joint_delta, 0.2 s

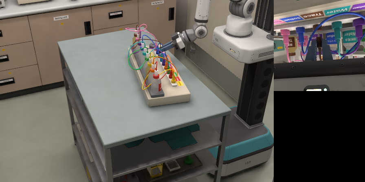R joints -15 34 141 38 -59 -3, 560 15 109, 83 -32 -46, 36 93 1, 11. Torso joints 578. Base. Camera 1285 1487 924, -30 -78 -55, -92 38 -3

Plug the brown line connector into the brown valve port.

R502507500493493501489
